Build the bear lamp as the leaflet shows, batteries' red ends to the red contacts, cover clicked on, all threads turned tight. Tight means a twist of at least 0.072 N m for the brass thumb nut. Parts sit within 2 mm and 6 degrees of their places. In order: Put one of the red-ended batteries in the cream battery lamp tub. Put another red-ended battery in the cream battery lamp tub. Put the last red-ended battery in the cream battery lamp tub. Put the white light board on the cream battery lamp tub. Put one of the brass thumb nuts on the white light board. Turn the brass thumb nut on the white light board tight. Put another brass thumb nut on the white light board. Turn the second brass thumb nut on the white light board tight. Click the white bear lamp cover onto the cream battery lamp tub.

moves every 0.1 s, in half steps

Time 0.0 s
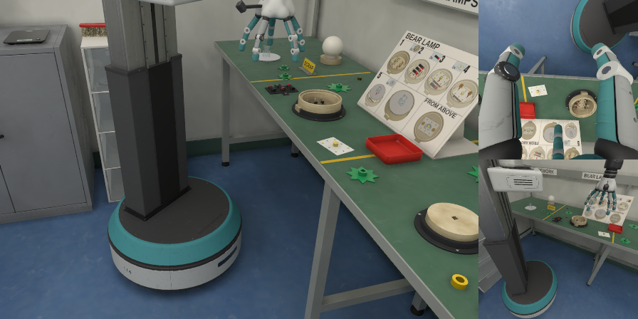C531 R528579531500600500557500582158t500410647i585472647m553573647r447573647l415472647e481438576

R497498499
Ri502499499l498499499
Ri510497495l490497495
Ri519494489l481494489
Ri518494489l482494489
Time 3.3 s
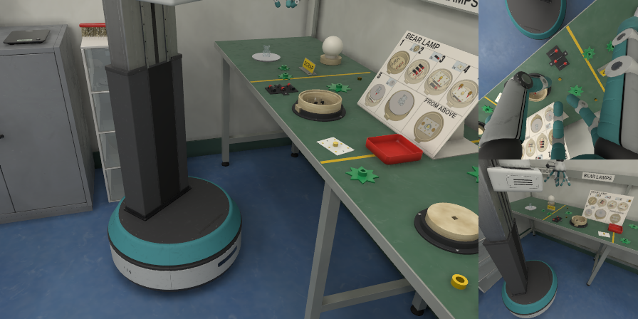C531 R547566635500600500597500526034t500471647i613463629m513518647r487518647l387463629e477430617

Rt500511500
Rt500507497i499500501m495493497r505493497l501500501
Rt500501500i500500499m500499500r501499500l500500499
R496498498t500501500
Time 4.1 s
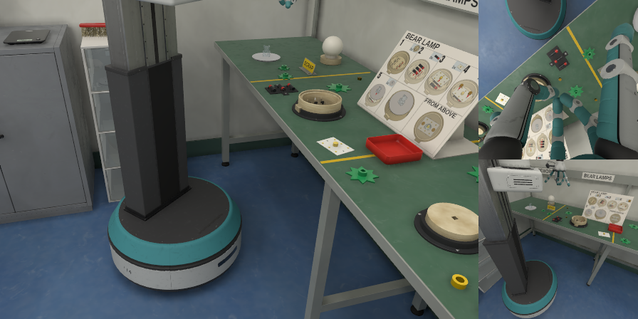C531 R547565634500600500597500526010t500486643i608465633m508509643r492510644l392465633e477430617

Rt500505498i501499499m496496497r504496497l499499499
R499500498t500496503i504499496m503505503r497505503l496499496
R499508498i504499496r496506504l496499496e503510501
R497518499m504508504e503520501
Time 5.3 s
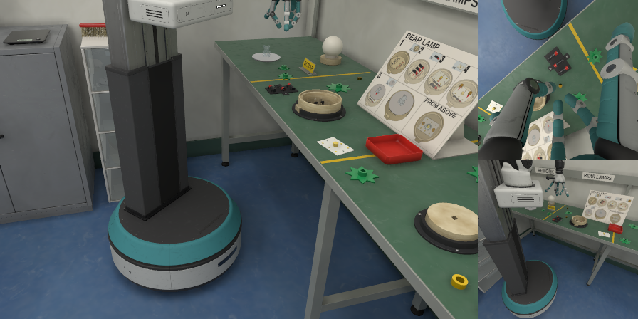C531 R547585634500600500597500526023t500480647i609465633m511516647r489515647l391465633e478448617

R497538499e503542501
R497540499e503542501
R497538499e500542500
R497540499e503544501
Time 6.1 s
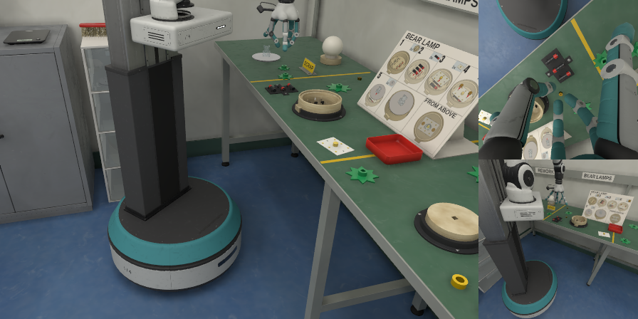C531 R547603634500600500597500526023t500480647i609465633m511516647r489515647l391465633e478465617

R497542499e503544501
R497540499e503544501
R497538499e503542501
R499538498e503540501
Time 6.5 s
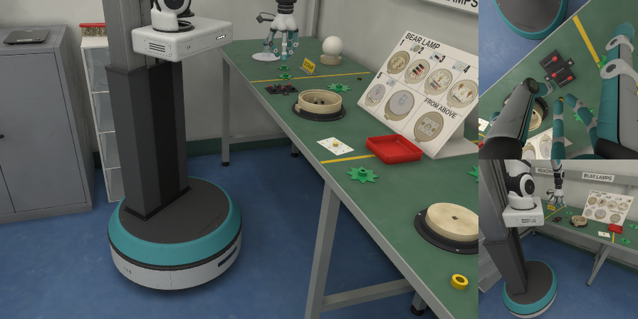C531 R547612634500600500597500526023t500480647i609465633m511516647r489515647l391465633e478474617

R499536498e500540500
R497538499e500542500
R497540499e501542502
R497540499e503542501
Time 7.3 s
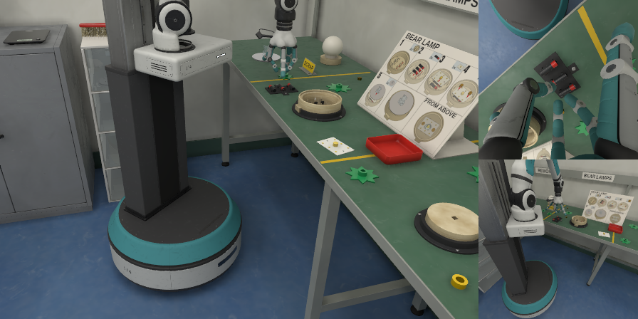C531 R547626634500600500597500526023t500480647i609465633m511516647r489515647l391465633e477491617

hold
hold
hold
hold
R511506495501500497500
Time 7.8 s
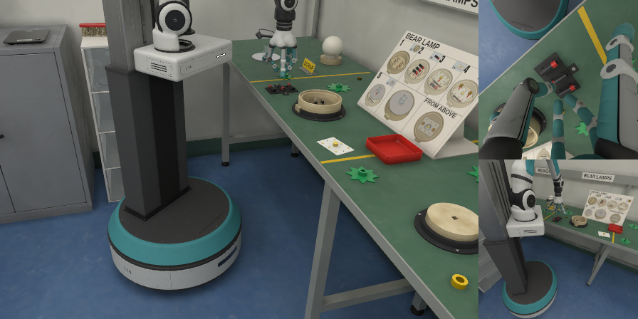C531 R547626634500600500597500526023t500480647i609465633m511516647r489515647l391465633e477491617

R526514492501500494500
R544522490502500496500
R550526488502498499500
R544522490499498503500
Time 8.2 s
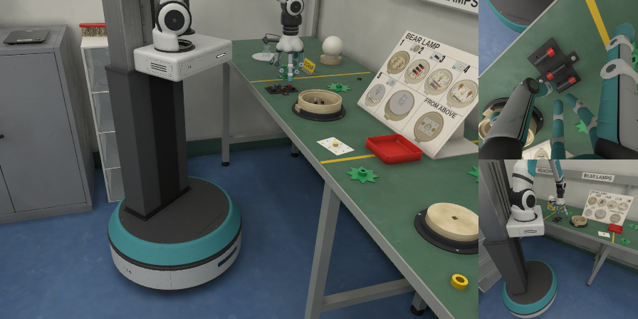C531 R555630633502600501597498526023t500480647i609465633m511516647r489515647l391465633e484494617

R528514491
R514506495499500503500
hold
hold
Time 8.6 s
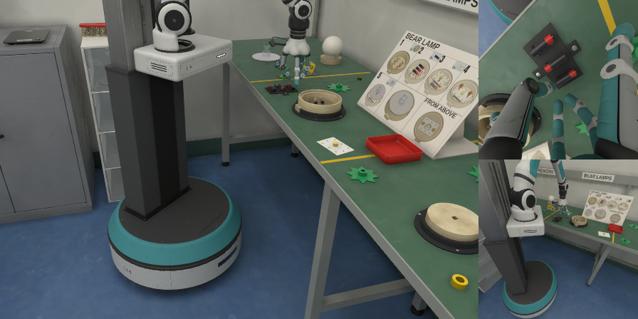C531 R559633631500600500596500526023t500480647i609465633m511516647r489515647l391465633e489497617

hold
hold
R496514512
R496528522
R495542525
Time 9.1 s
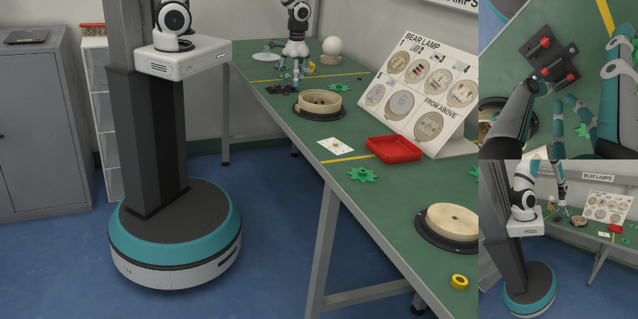C531 R559636634500600500596500526023t500480647i609465633m511516647r489515647l391465633e491498619

R495548521
R495540513
R496526505499500498500
R497512499
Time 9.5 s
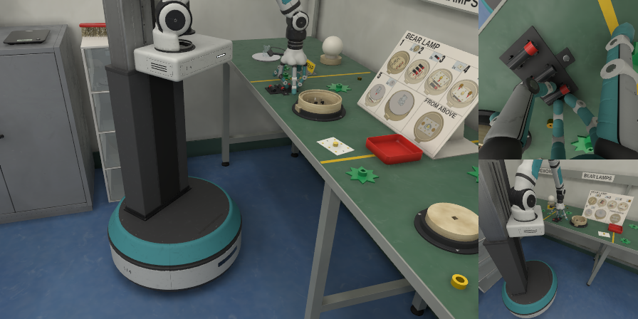C531 R559644637500600500596500526022t500481647i609465633m511516646r489515647l391465633e496501621

hold
Rr499501500
hold
Rt500501500i504498496m499499500r501499500l496498496
Rt500504500m498496500r503497500
hold
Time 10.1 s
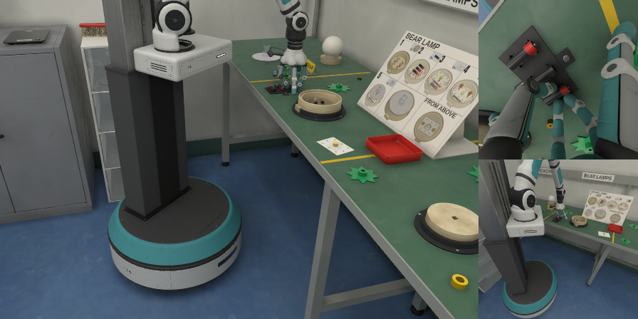C531 R559644637500600500596500526018t500483646i609464632m510514646r490514646l391464632e497502622

Rt500504500m498496500r503496500
Rt500499500m497496500r502496500
Rt500501500m500499500r500499500
Rt500508495i501500499m496494496r504495496l499500499
Rt500517490i499501501m493490492r507490492l501501501
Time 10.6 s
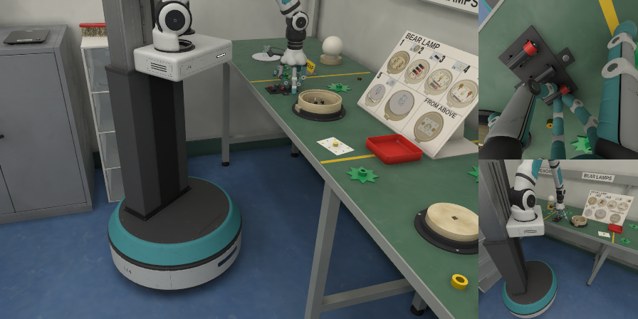C531 R559644637500600500596500526013t500484646i610464632m508512646r492511646l390464632e497502622

Rt500521487i495502504m491486489r510486489l504502504
Rt500519489i494502505m492487491l506502505
Rt500518489i495501504l506501504
Ri497501502r508486490l505501504
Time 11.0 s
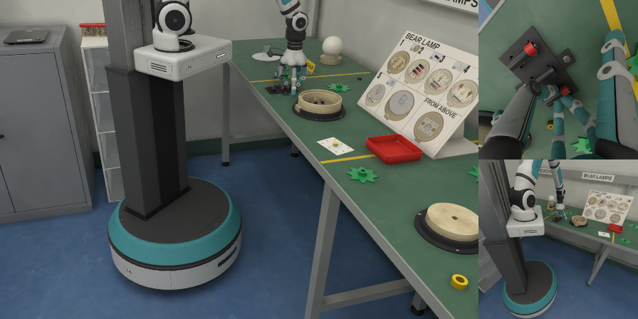C531 R558644637500600499596500526009t500487645i602467638m506511645r494510645l396466637e497502622

hold
R499500498l504502503
R499498498i497501502l503501502
R499490498
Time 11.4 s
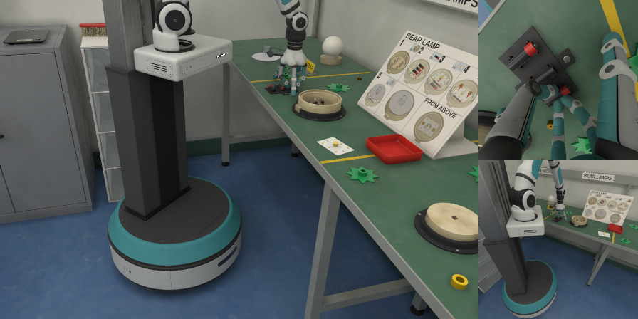C531 R558644637500600499596500526009t500486645i599468640m506510645r493510645l401468641e497502622

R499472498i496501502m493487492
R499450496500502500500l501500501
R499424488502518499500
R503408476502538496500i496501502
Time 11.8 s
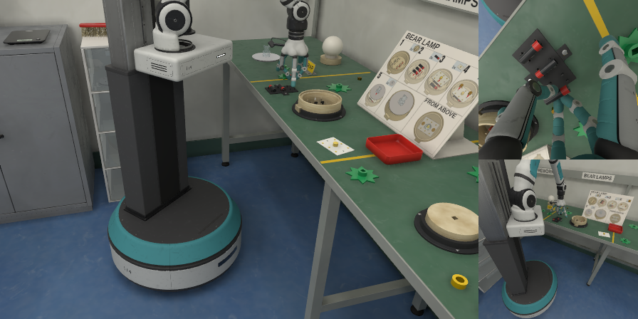C531 R559632635501600500598499517009t500486645i596469642m506510645r493510645l402468641e490497619

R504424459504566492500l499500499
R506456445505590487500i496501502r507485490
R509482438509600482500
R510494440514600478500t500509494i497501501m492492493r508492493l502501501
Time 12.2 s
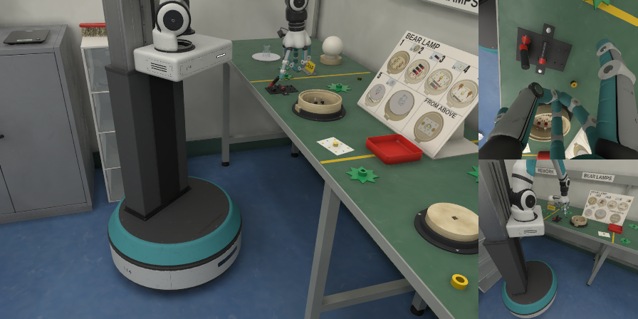C531 R561623624513599502588490454000t500495641i592470644m506505643r494504642l401468640e480492614

R509498438518600476500l504501502
R509498438519600478500t500492506i522493485m501505504r499505504l486495488
R509498438520600487500t500493504i522493485m501504502r500505502l485495488
R511498437520600494500t500502499i514496491m496497498r504498498l490497493
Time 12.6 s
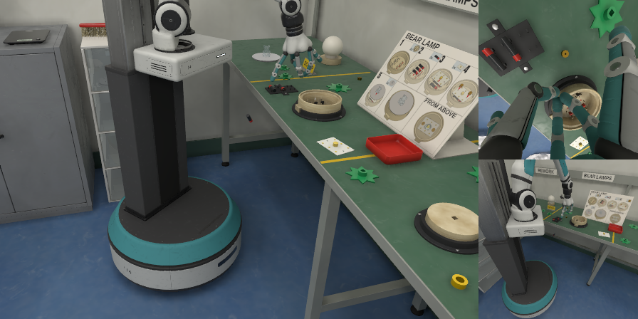C531 R564623611526596501532492405005t500489644i608465633m507508645r493508645l391465632e476490610

R512498439518598505500t500498503i507498494m500502502r500502502l493498495
R513498441517596518500t500502499i502499498m498499499r502499499l498500499
R514500442512596528500t500508495i497501502m493494495r506494495l503501502
R514500442506598534500t500499500i502499498m499501500r501501500l499500499
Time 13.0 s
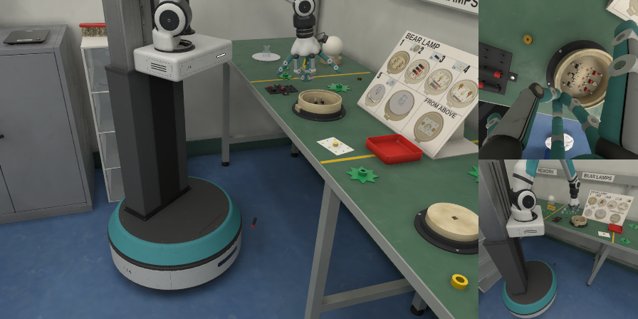C531 R567624598510599497462501408000t500494642i609464632m506506644r494506644l390465632e482493606

R510498457501572526500t500503499i499500501m496497498r504498498l500500499
R504498481498532511500t500499501i494502505m498500500r502501500l506502505
Rt500505498i494502505m495496497r505497497l506502505
Rt500510494i494502505m492491493r508492494l506502505
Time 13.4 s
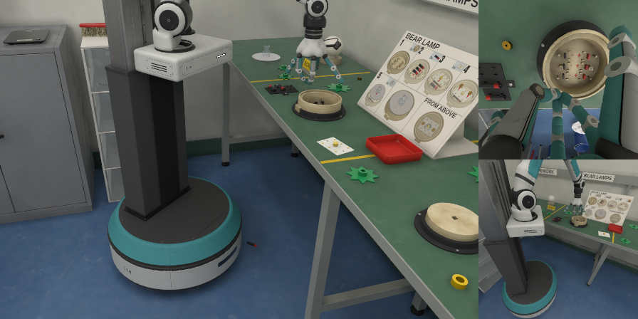C531 R567624594501600495441496419000t500494643i605466635m506506645r493506644l394466635e489496605

Rt500511493i494502505r508491493l506502505
R497498499500500500500t500494504i508498493m501504502r500503503l492497494
Ri509497493
Rl493497493
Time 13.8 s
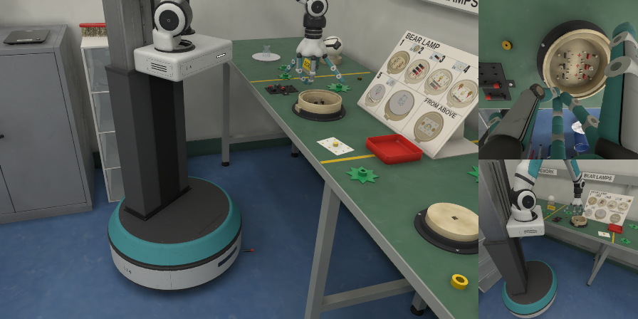C531 R567624594501600495441496419005t500490646i611464631m507508646r493508647l389464631e489496605

Rr500502500l497499497
Rt500499500l497499497
R498494497500498500500t500498500i501500499m500502500r499502500l497499498
R494480492502494499500t500494500m502504500r498504500l496499496
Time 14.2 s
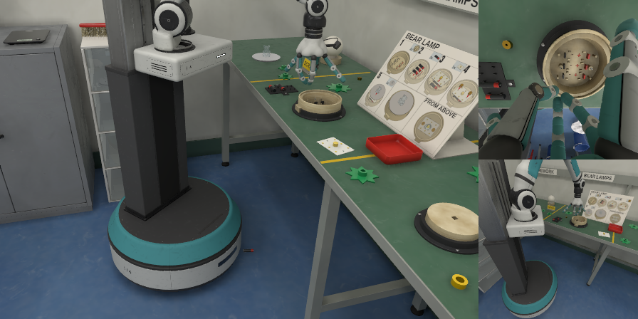C531 R567623594501600495442496419009t500488647i611464631m508510647r492510647l389464630e488496605

R492460484502486496500t500492500m504506500r496506500l498500498
R485434474503476493500i502499498l499500499
R480414467502468489500
R479402461500464486500
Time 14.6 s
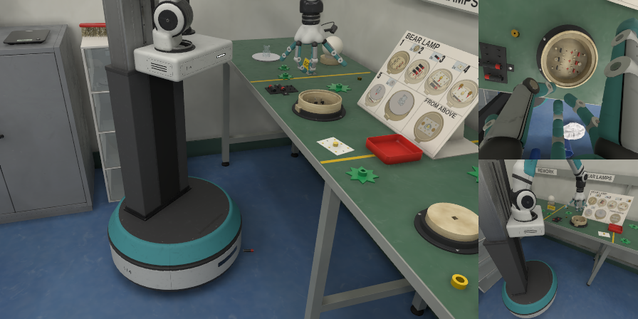C531 R565608588508600497458501409022t500481647i612463630m511515647r489515647l387463629e477491604

R477400460495464482500i501500499
R480404463488466475500
R481418469486472473500
R485442479489480481500
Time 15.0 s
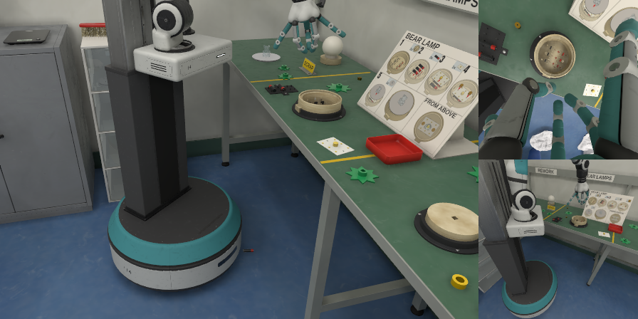C531 R561589581526596494481499402023t500481647i611464631m511516647r489515647l387463629e457486606

R493466486493488493500i502499498
R497484492497494499500
hold
Ri501500499
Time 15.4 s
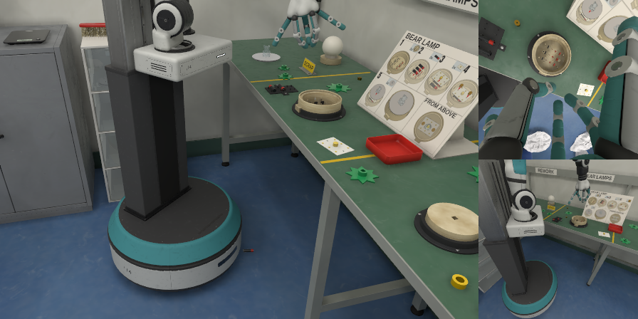C531 R561586579528596493485497401023t500481647i613463629m511516647r488515647l387463629e453486607

hold
hold
R490502482494484502500
R482506464489466505500
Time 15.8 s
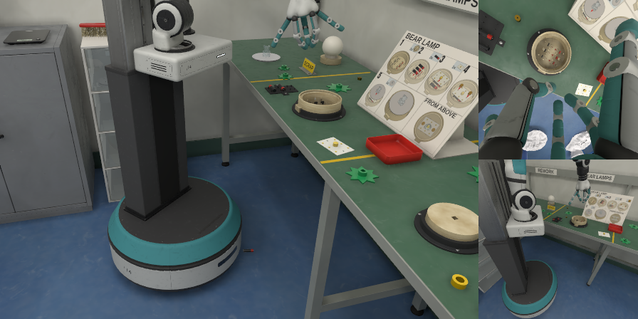C531 R560587577527596492493494400023t500481647i611464631m511516647r488515647l387463629e453486607

R472510444482446510500
R464514433477430513500
R458516427476420514500
R453516428477418516500
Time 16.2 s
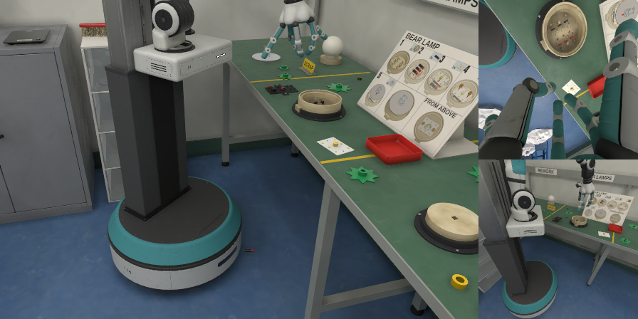C531 R552590563523597490544481412023t500481647i611464631m511516647r488515647l387463629e454486606

R450514430480418516500
R448516431480420516500
R445516433482420517500
R443516437484418516500
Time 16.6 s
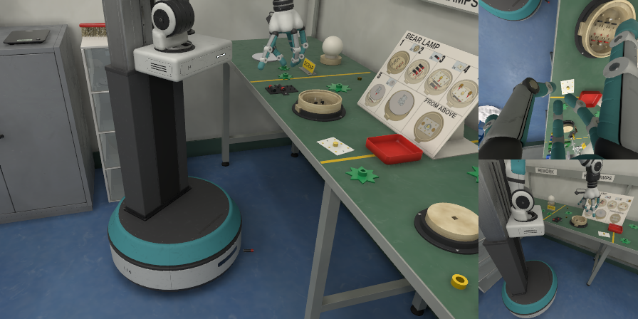C531 R541594549517598490587480456023t500481647i611464631m511516647r488515647l387463629e454486604

R442514440485416517500
R440514444485416517500
R438514445487418516500
R434514448488418515500
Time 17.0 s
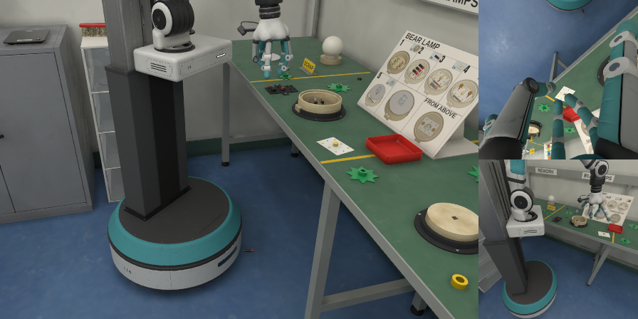C531 R528597536512599490598489516023t500481647i611464631m511516647r488515647l387463629e454486603

R433514451491416516500
R434514456493416514500
R434514460495420513500
R445512469496436512500
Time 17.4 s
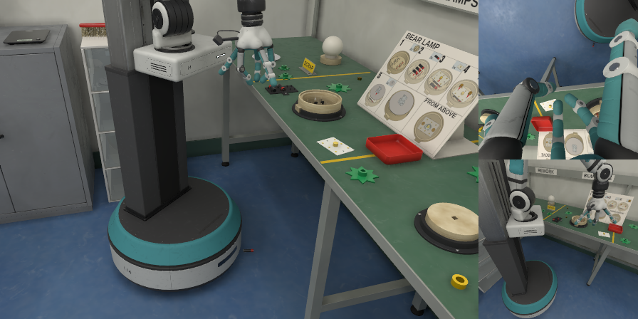C531 R514600527508599492572500569023t500481647i611464631m511516647r488515647l387463629e454486601

R462506480497454509500
R478502489498474504500
R489500495498490501500
hold
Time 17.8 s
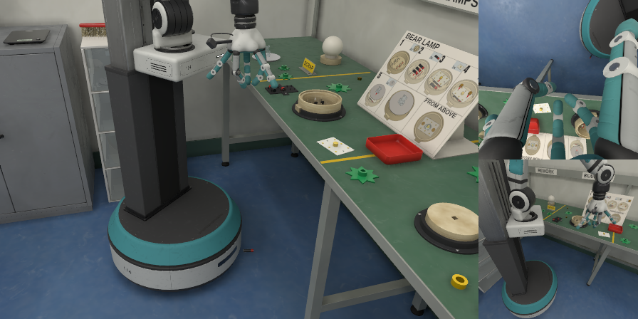C531 R510601525507599492560502580023t500481647i611464631m511516647r488515647l387463629e454486600

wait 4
R498500501
hold
hold
hold
B499496500
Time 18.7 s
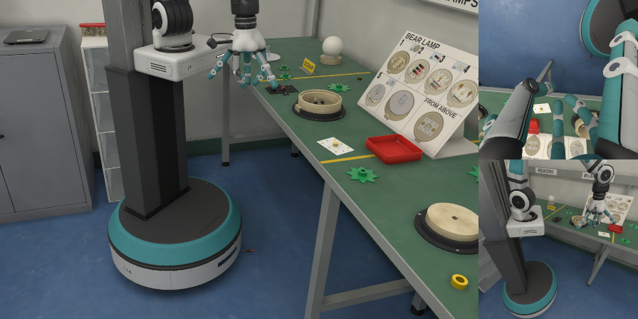C531 R511601525507599492560503580023t500481647i611464631m511516647r488515647l387463629e454486600

B496487500
B493475500
B490464500
R495498496 B488456500
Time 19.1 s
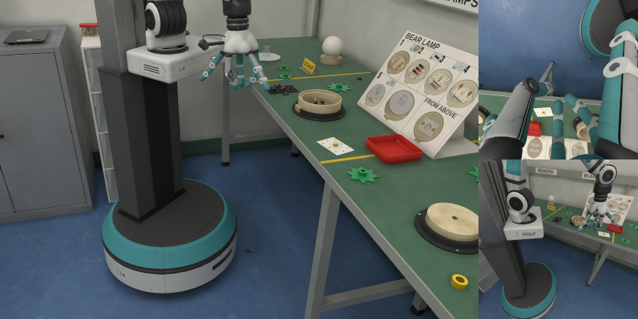C531 R503601519507599491560503580023t500481647i611464631m511516647r488515647l387463629e446486594

B486450500
B484445500
B483443500
B484443500
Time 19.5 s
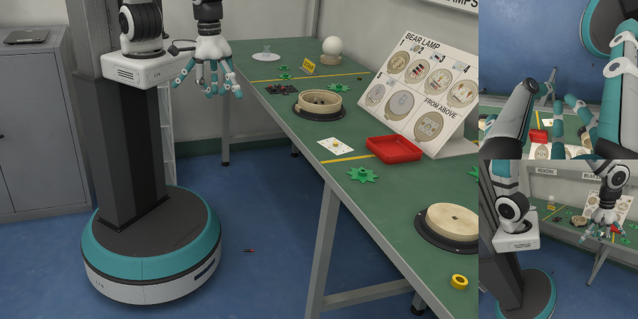C531 R485601504507599492560503580023t500481647i611464631m511516647r488515647l387463629e428486579

B485445500
B486450500
B488457500
B490465500
